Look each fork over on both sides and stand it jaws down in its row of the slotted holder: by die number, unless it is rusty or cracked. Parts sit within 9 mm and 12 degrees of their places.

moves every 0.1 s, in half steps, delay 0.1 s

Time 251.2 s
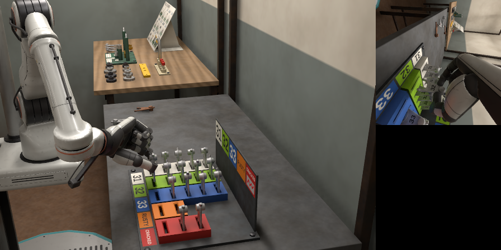C523 R473641528582554520480494598008t524545654i525584657m509564589r486561580l469559572e392543558

hold
R498500500
R498504500498500502500
R498508500
R498508500
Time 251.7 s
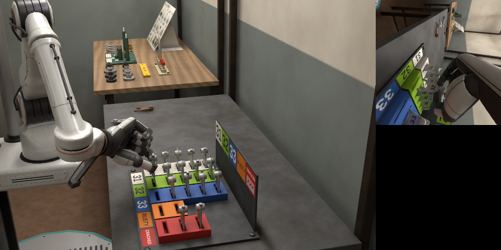C523 R473641528581555520480495598008t524545654i525584657m509564589r486561580l469559572e392543558

R498508500
R500510502
R500510502
R498510502
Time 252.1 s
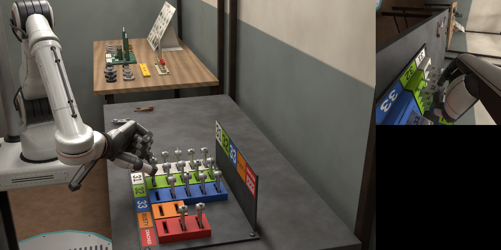C523 R473644528581555520480495598008t524545654i525584657m509564589r486561580l469559572e392544557

R498508500
R498510500
R500510500
R500510502
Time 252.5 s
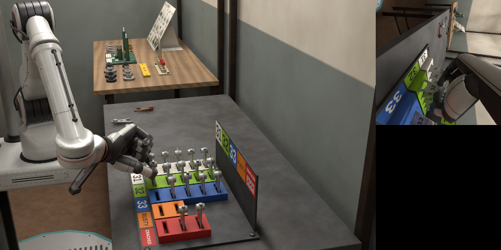C523 R473646528581555520480495598008t524545654i525584657m509564589r486561580l469559572e393545556

R500508502
R498510502
R498508502
R498506502
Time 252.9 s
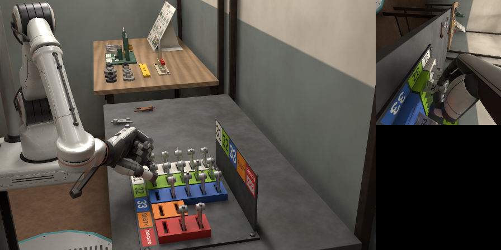C523 R473649528581555520480495598008t524545654i525584657m509564589r486561580l469559572e394546555

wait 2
R500500502t502508498i502492496
R500502502t501503499i501497499
Rt500499500i500501500
R500500500t500499500
Rt500498500i499502500
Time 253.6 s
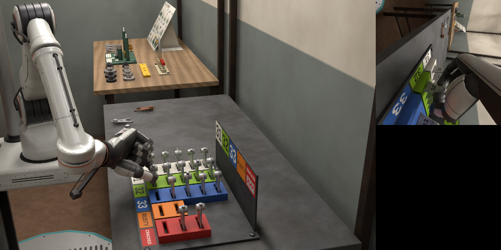C523 R473649528581555520480495598009t524544654i526585657m509564589r486561580l469559572e394546554

Rt500498500
R498498502t500494501i499507500m500499502r500499502l500499502
R498496502t500490500i499513499m500499508r500500505
R489486498t499489504i498514500m500497511r500498505l501497507
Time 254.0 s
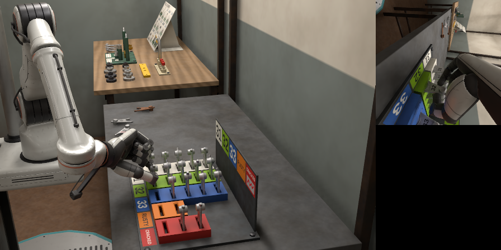C523 R473650528581555520480495598014t524541655i525588657m509564590r486561580l469559572e394546554

R477476498500500502500t500494501m500498510r500497509l501499504
R460468512502502512500m500500508r500497508l501498508
R452468534505504524500t500500498r500499507l501499506
R459480561505506534500m500501503r500500503
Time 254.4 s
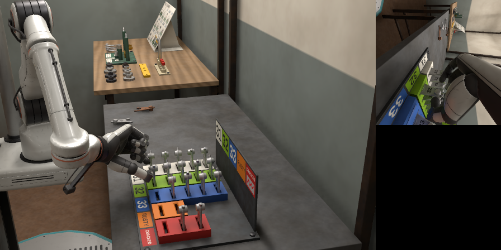C523 R468645528579558519481493598029t523531656i523601657m509561602r486557589l469557579e391543558

R472494585505510544500r500500502
R481502598504512548500l500500501
R485504599502514549500
R487508598501514547500
